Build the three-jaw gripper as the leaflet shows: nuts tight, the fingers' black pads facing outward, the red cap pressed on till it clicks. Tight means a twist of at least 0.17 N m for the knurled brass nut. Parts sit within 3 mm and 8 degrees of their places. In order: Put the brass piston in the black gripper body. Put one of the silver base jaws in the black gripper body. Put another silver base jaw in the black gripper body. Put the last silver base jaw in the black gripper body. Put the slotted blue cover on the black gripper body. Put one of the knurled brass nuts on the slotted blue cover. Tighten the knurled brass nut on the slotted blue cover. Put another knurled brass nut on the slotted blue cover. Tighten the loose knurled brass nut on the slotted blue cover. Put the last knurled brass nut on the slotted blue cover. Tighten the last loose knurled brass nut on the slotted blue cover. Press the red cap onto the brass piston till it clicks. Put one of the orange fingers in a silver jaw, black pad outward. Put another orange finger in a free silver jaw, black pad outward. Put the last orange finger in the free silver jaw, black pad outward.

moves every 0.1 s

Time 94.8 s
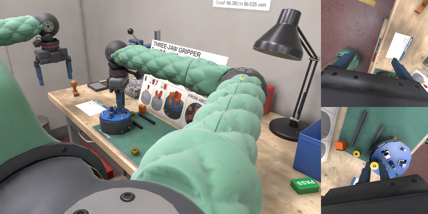C524 R464611490500600500485500401022e551559398 L399589506500600501575499566105e294547435

R500498498500508500500
R500498498500499500500
hold
hold
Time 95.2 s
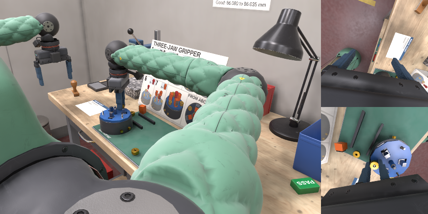C524 R464611490500600500483500402022e551559398 L399589506500600501575499566105e294547435

hold
hold
R500498498500500500514
R500498498500500500509
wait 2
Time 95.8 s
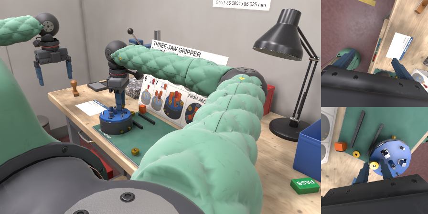C524 R464611490500600500483500402031e551559398 L399589506500600501575499566105e294547435

hold
R501490499
R501479499500499500507
R503471503500495500500
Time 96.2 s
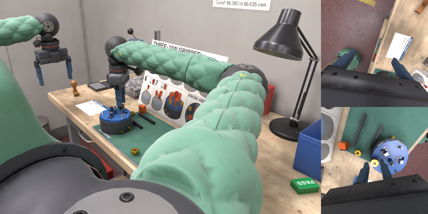C524 R464606491500600499484499401032e551557398 L399589506500600500575499566105e294547435

R506471507500490500500
R510480513501486500500
R512495518501483500500
R514507519500481500500
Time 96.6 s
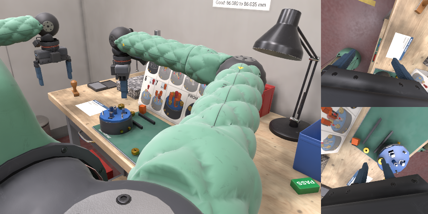C524 R468600496500600500502500400038e550552399 L399589506500600501575499566105e294547435

R513511518500481500500
R511517515501482500500
R508523511501483500500
R505528506501488500500
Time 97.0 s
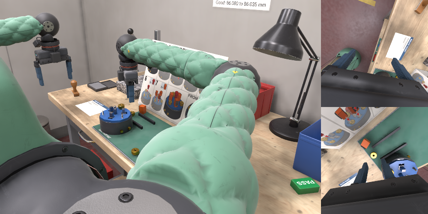C524 R473610503500600500530500405038e547555400 L399589506500600501575499566105e294547435

R502529502
R500523499
R500515498
R500506498
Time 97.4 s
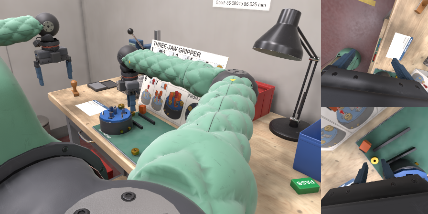C524 R473619504500600500532500405038e547560400 L399589506500600501575499566105e294547435

R500502498
hold
hold
hold
R501503498
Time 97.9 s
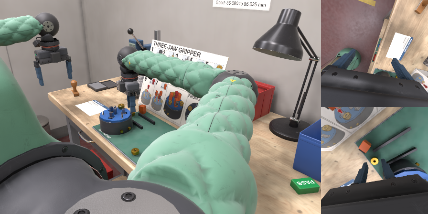C524 R473619504500600500532500405038e547561400 L399589506500600501575499566105e294547435

R501508498499501500500
R501511498
R500510499
R500508499
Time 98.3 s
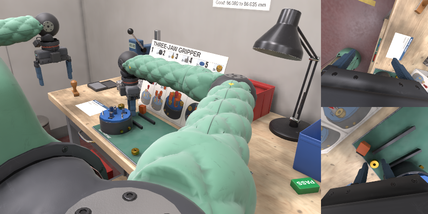C524 R473624504500600499531499405038e546563400 L399589506500600500575499566105e294547435

R500505498501500500462
R501502498
hold
hold
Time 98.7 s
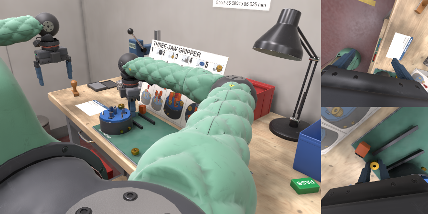C524 R473626504500600500531500405023e546564399 L399589506500600501575499566105e294547435

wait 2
R500496499
R500487499
R500474498
R500459498
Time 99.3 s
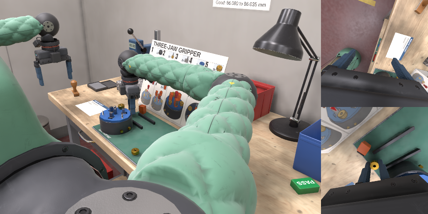C524 R473621504500600500531500405023e547561400 L399589506500600500575499566105e294547435

R500451498500498500500
R499455497499488500500
R497466496499477500500
R495478493500468500500
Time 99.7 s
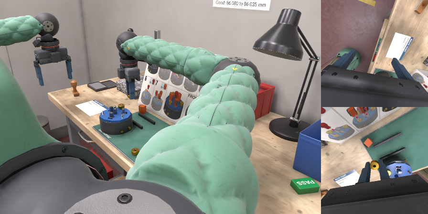C524 R472604503500600499547499411023e547552400 L399589506500600501575499566105e294547435

R493487491500463500500
R493491490500460500500
R492493490500461501500
R493494490500460501500
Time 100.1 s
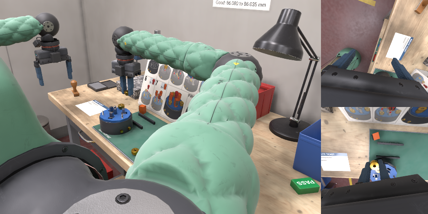C524 R470600500500600500586500448023e548550400 L399589506500600500575499566105e294547435

R493495490500459500500e492506503
R493496491500461500500e492504503
R493497491500460500500e492503503
R494496492500461500500
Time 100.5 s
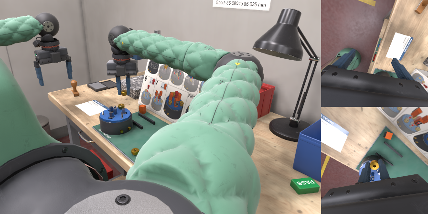C524 R467599497500600500600500504023e548550399 L399589506500600500575499566105e294547435

R493496491500460501500
R493496491500460501500
R494496491500459500500
R494497491500460500500
